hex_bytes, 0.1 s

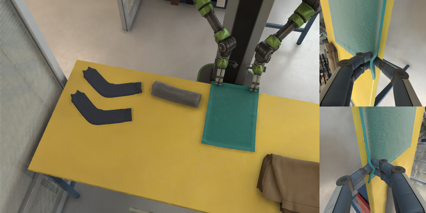R 291 1508 964, -18 68 -71, -16 -73 -67, 0, tips 0 -8 146, 12 5 148, -12 6 147. L 485 1508 919, -17 69 -71, 16 72 67, 0, tips 0 8 147, 12 -8 148, -12 -7 148. Base. Camera 2328, -3 88 47, 100 3 0

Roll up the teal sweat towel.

8018258078B0806800FFF8008008008008008008008008008017E17FB7488017FFFFF8007F37F380080E7F18008147F5800800800
